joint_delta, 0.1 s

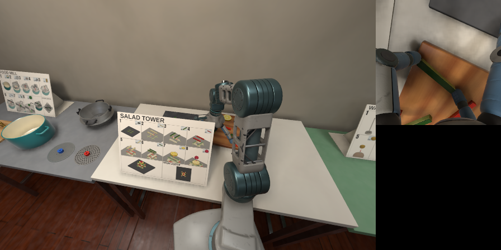R joints 21 -22 15 114 0 51 43, 561 -49 37, 0 0 -100, 76 -65 0, 83, tips 0 -53 157, 121 0 141, 0 50 157, -121 0 141. Torso joints 595. Base. Camera 20 154 670, 70 -8 -71, -12 -99 0

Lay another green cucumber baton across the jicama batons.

R500502489492499519500484t500504499i493500505m500499500r507500505
